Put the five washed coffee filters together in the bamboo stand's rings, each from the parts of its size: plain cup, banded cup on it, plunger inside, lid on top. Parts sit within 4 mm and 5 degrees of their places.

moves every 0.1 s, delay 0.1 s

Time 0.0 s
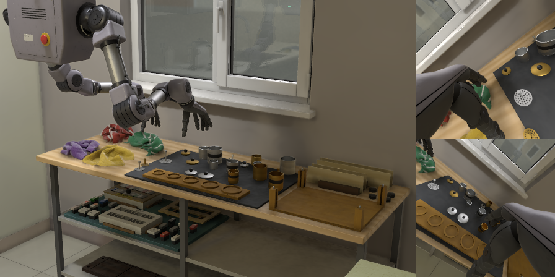C518 R483684848500600500555500583096t515488623i526605624m505606625r484606622l460602603e431641756 L431709957499600501446501416096t515512623i526395624m505394625r484394622l460398603e353641889

hold
L493501502501499501500
L483502506501498502500
L468502510503496503500
L456501515504494503500
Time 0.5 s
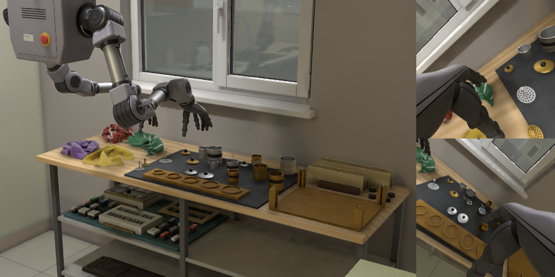C518 R483683848500600500555500583096t515488623i526605624m505606625r484606622l460602603e431641756 L424710959497600504448501414096t515512623i526395624m505394625r484394622l460398603e349643888

L449501514505493504500
L445499514506494505500
L445496511506494506500
L444494509506494506500
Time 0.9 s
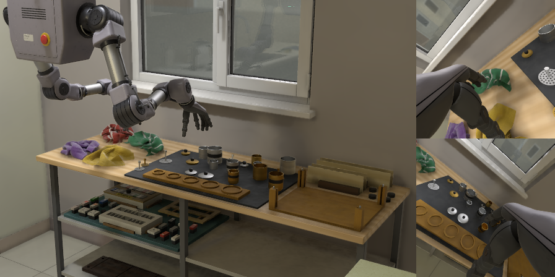C518 R483684848500600500555500583096t515488623i526605624m505606625r484606622l460602603e431641756 L402709965490599511456505410096t515512623i526395624m505394625r484394622l460398603e336649884

L445490506507495506500
L445487503507495506500
L447484500507496506500
L448481497508496507500
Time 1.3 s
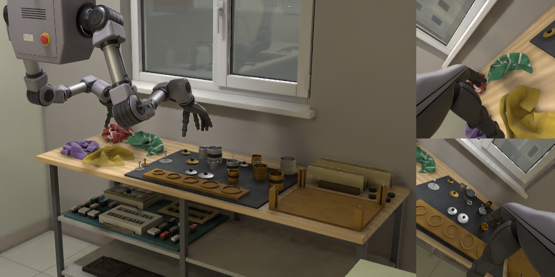C518 R483683848500600500555500583096t515488623i526605624m505606625r484606622l460602603e431641756 L379704968481596520462511408096t515512623i526395624m505394625r484394622l460398603e320654878

L450477493508497507500
L453474490508498507500
L456471487508499506500
L458468483508499506500
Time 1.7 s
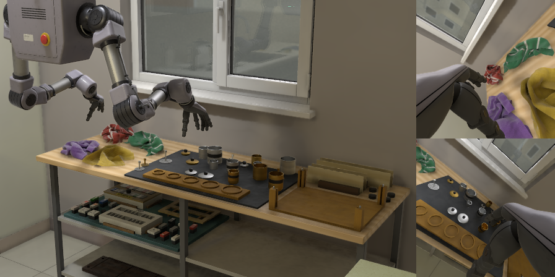C518 R483683848500600500555500583096t515488623i526605624m505606625r484606622l460602603e431641756 L359693964473591530463519409096t515512623i526395624m505394625r484394622l460398603e302654871

L462465480508500506500
L467463477508501506500
L471461473508502505500
L475460471507502504500
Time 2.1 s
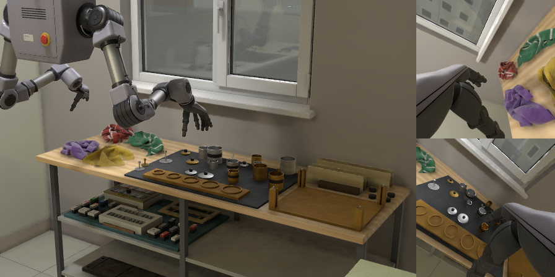C518 R483684848500600500555500583096t515488623i526605624m505606625r484606622l460602603e431641756 L344677955467585541460527412096t515512623i526395624m505394625r484394622l460398603e285650864

L481465473506503503500
L487473478505503503500
L493483486
hold
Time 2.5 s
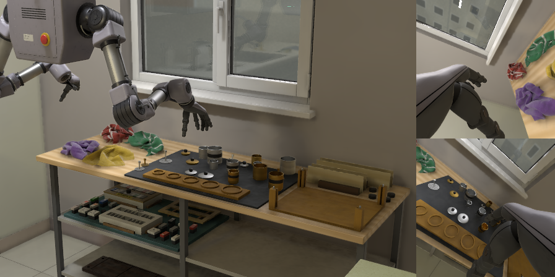C518 R483684848500600500555500583096t515488623i526605624m505606625r484606622l460602603e431641756 L338665946466580549456532416096t515512623i526395624m505394625r484394622l460398603e273645860

L500499500
hold
hold
L500500500 B503500499
B510500496
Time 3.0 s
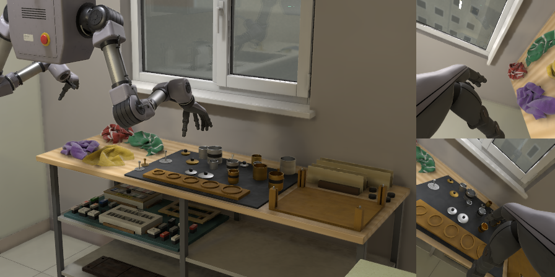C518 R483684848500600500555500583096t515488623i526605624m505606625r484606622l460602603e431641756 L338665946466580548456532416096t515512623i526395624m505394625r484394622l460398603e273645861

B521500491
B532499487
B541499483
B549499479
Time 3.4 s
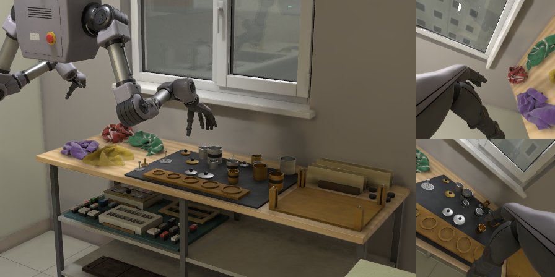C518 R491684853500600500558500581096t515488623i526605624m505606625r484606622l460602603e435641764 L349665956467580550453532418096t515512623i526395624m505394625r484394622l460398603e281645873

B557498476
B563498474
B568498472
B570498471
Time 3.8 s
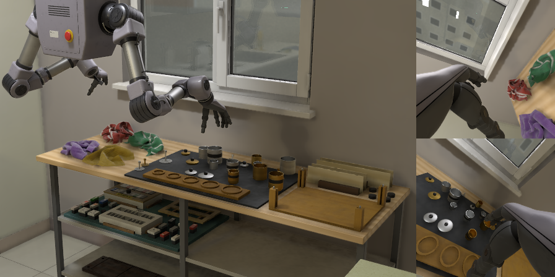C518 R508683864500600500564500577096t515488623i526605624m505606625r484606622l460602603e446641778 L374664977471580552447532421096t515512623i526395624m505394625r484394622l460398603e300645899

B572497470
B571497470
B567497472
B564498473
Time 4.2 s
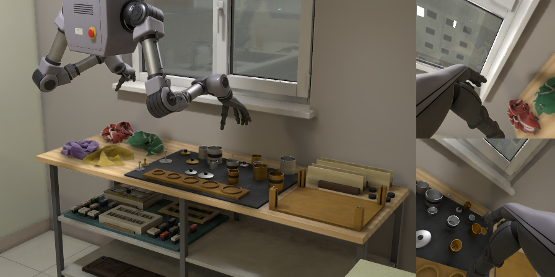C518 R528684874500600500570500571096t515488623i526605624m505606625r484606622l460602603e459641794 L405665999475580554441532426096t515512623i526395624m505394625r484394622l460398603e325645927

B559498475
B552499478
B543499482
B533499486
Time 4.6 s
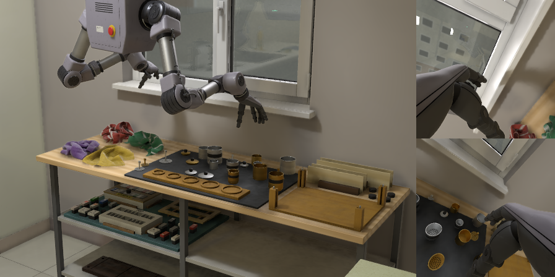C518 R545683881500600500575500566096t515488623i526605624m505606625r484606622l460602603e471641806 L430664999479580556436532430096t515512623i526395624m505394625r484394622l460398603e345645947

B524499490
B514500494
hold
hold
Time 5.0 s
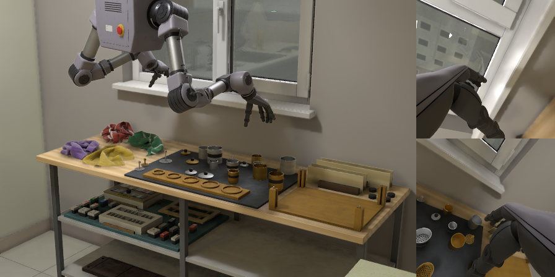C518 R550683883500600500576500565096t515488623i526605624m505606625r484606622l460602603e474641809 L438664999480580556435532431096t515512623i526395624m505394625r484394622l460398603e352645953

hold
hold
hold
hold
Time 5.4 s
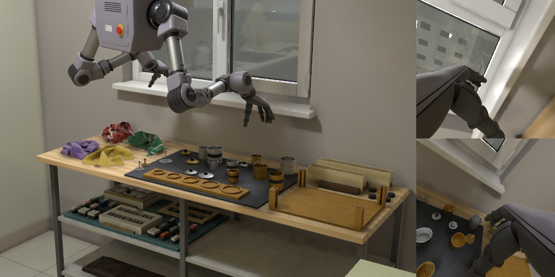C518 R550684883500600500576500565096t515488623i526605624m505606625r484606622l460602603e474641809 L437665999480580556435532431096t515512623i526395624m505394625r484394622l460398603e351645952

R500502500 L500502500
R500507500e500507500 L500507500e500507500
R500516500e500516500 L500516500e500516500
R500523500e499522501 L500523500e500522499
R500527500e497524503 L500527500e501523496
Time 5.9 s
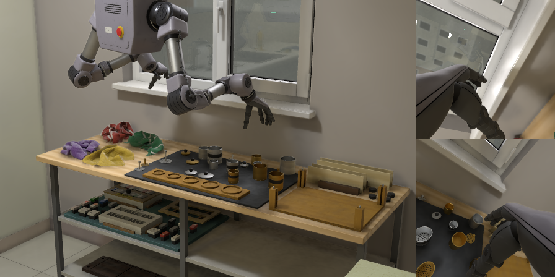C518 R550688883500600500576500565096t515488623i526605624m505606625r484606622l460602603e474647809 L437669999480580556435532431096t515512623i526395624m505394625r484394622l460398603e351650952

R500524500e499522501 L500524500e500522498
R500522500e500522500 L500523500e500522499
R500520500e500521500 L500520500e500522501
R500519500e501521499 L500519500e500521502
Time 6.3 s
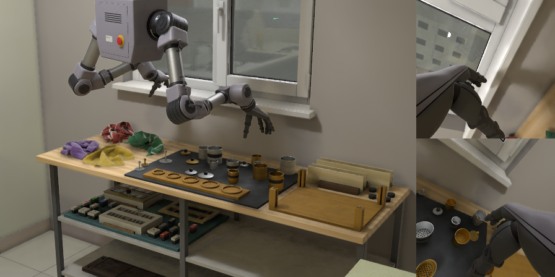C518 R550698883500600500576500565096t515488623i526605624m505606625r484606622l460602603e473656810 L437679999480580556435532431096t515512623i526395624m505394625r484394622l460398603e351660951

R500513500e503517497 L500512500e499518505
hold
L500501500
hold
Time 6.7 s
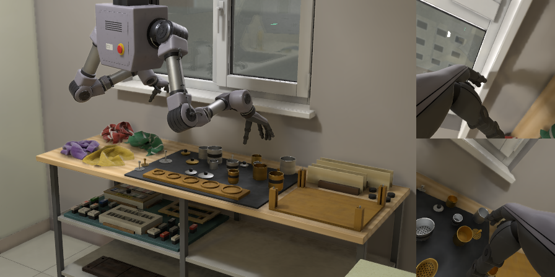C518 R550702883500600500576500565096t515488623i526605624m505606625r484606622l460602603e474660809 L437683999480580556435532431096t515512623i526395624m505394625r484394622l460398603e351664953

hold
hold
hold
Rr500495501
Rr502472499l503485506
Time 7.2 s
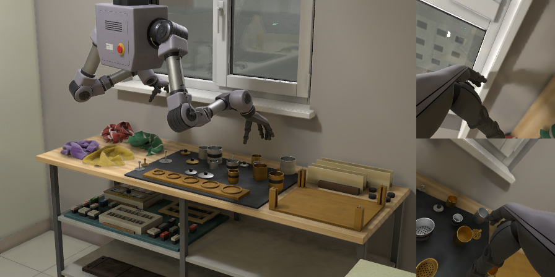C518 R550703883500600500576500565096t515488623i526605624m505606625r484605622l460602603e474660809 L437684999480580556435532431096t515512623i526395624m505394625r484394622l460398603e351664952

Rr505441477l510454501
Rr504443451l512438476
Rr502468452l508456453
Rr500493469l503483460
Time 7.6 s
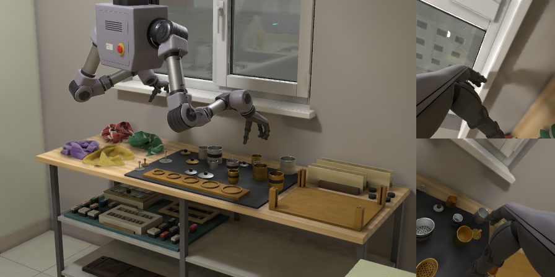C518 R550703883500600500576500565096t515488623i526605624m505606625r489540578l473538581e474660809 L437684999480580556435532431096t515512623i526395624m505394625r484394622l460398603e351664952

hold
Rr500500495l500499495
R503502503t500503501i500498501m500497500l500500496
R511505509t500505501i500495501m500495500l500501497
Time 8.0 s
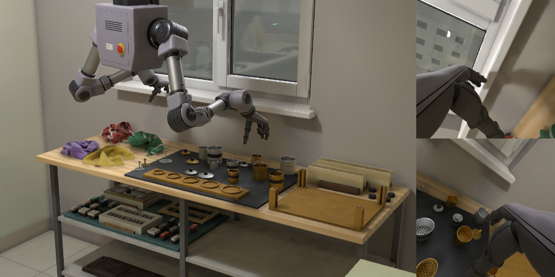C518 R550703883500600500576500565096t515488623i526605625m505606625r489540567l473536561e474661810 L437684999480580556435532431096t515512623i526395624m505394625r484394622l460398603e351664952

R520510517m500495500
R531515526t500504501i499495500m500495500
R537519532t500505500i500496500m500495500
R542520537t500508501m500497500
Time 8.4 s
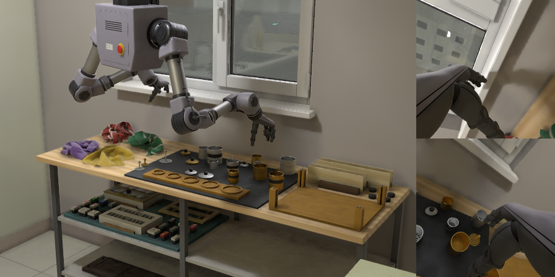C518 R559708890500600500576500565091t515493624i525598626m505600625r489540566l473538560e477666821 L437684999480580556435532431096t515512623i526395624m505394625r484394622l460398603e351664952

R542520536t500499500m500499500
R541520535t499500500m500499500
R542522535t500499499
R541522535
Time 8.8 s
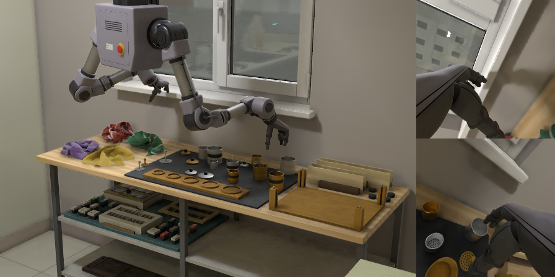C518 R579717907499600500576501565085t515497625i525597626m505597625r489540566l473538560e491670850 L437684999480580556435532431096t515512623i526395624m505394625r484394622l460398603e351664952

R535522529
R525521520
R514517511
R506509505
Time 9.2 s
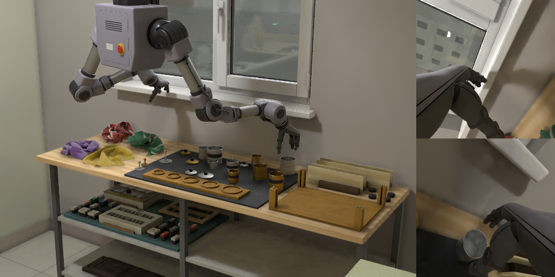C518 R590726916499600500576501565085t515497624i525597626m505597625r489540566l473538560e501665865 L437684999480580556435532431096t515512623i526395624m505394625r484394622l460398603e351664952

R502503501
hold
hold
hold
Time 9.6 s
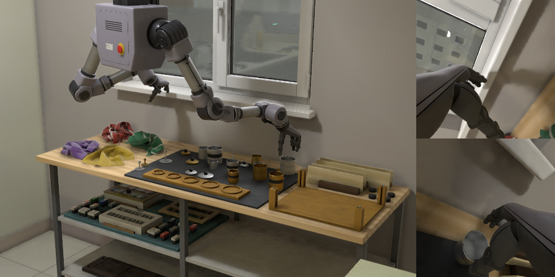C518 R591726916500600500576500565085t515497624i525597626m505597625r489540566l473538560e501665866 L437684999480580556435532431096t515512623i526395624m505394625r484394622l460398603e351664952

R501508499
R501516499
R500523500
R500524500
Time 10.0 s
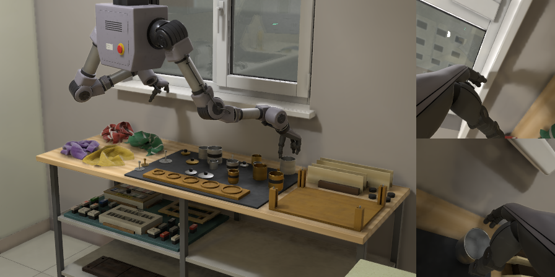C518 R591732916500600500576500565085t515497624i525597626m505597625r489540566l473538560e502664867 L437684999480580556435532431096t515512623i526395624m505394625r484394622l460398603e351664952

R500522500
R500517500
R500509500
hold
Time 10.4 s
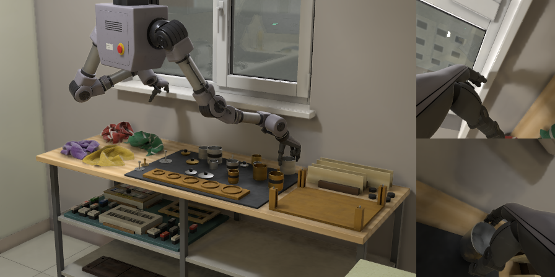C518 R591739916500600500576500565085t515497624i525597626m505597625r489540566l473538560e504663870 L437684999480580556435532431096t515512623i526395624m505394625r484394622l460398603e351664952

hold
Rt500504500i500499500m500498500
Rt500507500i500495500m500495500
Rt500510500i499492500m500492500
Rt500507500i499490500m500490500
Rt500506500i499491500m500495500
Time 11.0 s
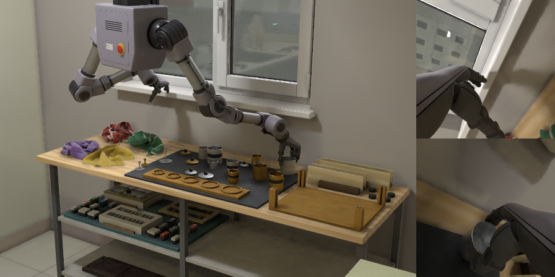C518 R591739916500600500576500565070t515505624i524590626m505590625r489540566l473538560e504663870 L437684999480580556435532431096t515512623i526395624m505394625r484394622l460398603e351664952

Rt500501500i500501500m500495500
Rt500510500i500498500m500497500r500500499l500500499
Rt501519499i500493500m500493499r500500497l500500497
R500498500t501526498i499488500m500490499
R500489500m500489498r500500497l500500497
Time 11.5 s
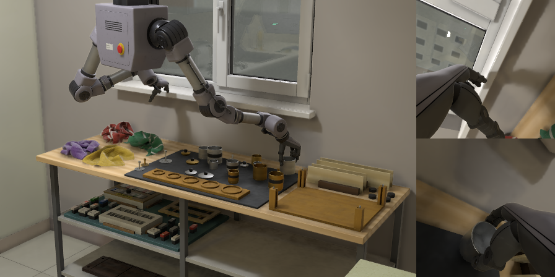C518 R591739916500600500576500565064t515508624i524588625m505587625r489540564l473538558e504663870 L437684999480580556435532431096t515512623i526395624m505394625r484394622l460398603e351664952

R500476500500501500500t502525497i499487500m500487498r500500497l500500498
R498461498500504500500r500500497l500500498
R494454494500506500500r500500497l500500498
R483460482500507500500
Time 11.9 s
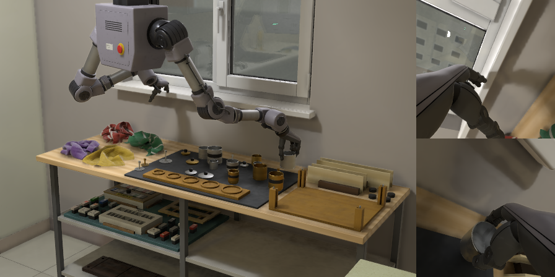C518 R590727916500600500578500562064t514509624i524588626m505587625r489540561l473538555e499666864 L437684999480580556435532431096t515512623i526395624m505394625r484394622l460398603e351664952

R472471470500507500500r500501497l500501498
R463487461500507500500
R459496459500508501500
R458501457500508501500r500501498l500501498
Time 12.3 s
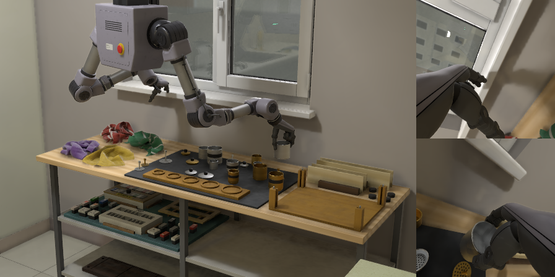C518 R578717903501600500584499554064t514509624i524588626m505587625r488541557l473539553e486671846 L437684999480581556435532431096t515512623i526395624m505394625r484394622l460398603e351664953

R460502458500507501500
R459503457500507500500
R459503458500508500500
R460502458499508500500
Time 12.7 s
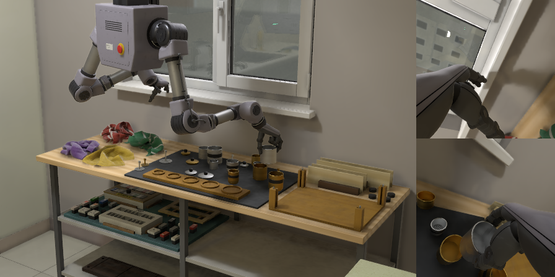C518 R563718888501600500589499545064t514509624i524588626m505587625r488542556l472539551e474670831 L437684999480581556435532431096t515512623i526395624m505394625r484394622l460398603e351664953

R461502459500507501500
R460502458500507501500
R459503458500507501500
R459503459500507500500
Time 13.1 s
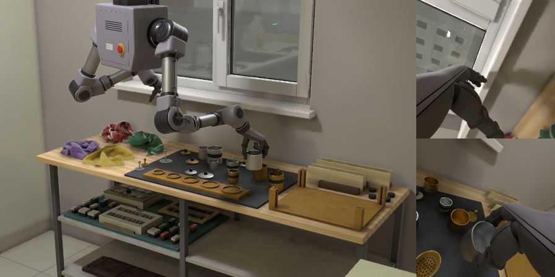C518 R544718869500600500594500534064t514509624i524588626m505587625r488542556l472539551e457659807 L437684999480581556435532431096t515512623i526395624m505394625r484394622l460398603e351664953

R459506458500508500500
R463514461500508500500
R470523468500507500500
R480527480500505501500t504525497r500501500l500501500
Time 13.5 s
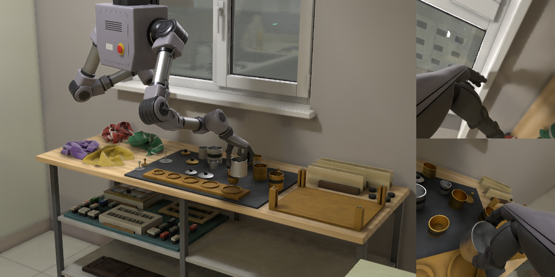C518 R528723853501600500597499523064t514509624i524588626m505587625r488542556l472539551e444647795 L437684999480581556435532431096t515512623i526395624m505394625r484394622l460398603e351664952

R490524491500504501500
R497515497
R499506499
hold
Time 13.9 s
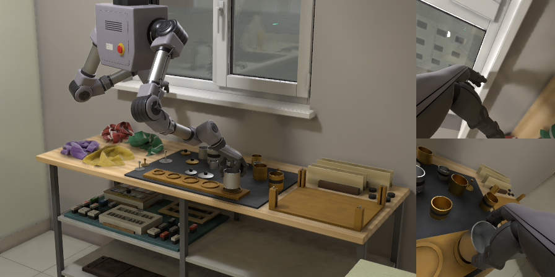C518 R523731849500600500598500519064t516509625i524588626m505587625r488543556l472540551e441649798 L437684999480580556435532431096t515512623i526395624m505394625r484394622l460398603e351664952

hold
R501502500t501525497
R502505499
R501507499
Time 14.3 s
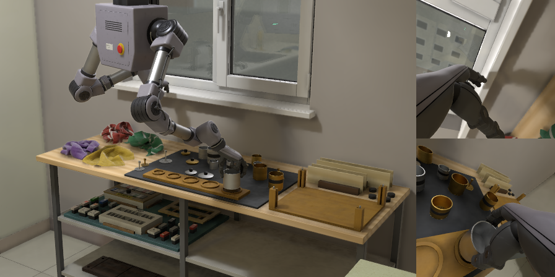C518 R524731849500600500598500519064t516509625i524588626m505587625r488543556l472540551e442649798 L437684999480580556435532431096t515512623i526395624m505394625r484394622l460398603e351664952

R500507500
R500507500
R500506500
R500503500
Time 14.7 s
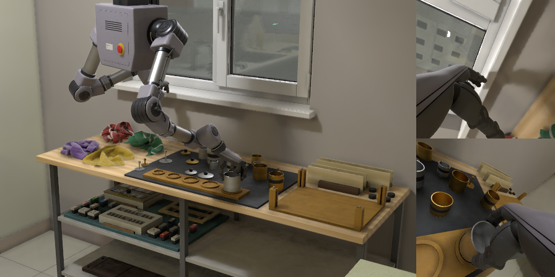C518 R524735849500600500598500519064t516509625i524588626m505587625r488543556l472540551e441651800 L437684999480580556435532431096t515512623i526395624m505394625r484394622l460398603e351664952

R500501500
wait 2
Rt501519498i499490500m500491499
Rt500506500i500497500m500497500
Rt500499500i500501500m500501500
hold
Ri500501500m500501500
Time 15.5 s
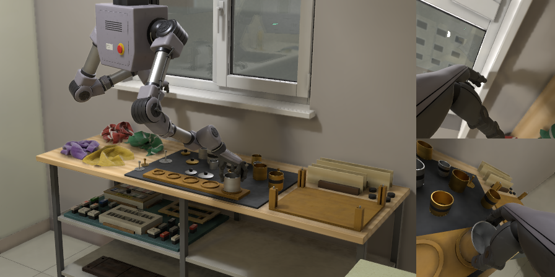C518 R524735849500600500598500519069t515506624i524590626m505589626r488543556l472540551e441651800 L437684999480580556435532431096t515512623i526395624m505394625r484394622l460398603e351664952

Rt500499500i500501500m500501500
Rt500497500i500503500m500503500
R500501500t500491500i501507500m500506500r500499503l500499502
Rt500492500r500499505l500499504
R500500500t500495500i500503500r500499505l500499504
R500498500t500499500r500499505l500499505
R500493500i500498500r500499505l500499504
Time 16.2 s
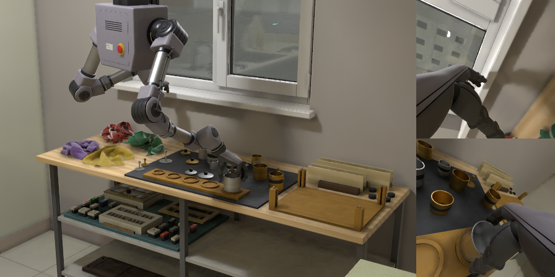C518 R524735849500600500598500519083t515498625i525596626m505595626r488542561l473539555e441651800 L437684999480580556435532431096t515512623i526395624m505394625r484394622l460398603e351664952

R500487500t500501500r500499504l500499504
R500480500
R500476500
R500478500
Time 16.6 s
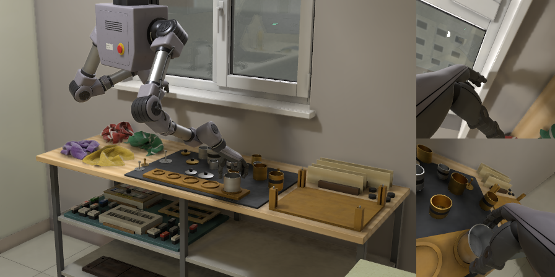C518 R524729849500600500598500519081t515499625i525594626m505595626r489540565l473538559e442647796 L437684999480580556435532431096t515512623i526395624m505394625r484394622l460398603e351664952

R500484500
R500492500
hold
hold
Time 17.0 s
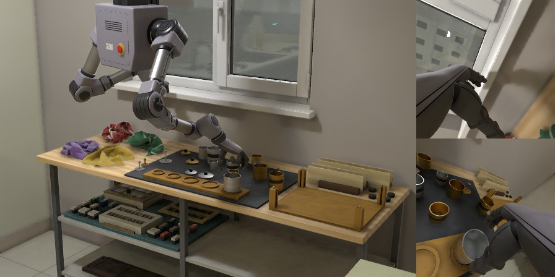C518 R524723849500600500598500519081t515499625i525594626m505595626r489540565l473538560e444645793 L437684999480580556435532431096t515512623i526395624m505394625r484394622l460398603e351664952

hold
B499503500
B496513500
B492527500
B489541500
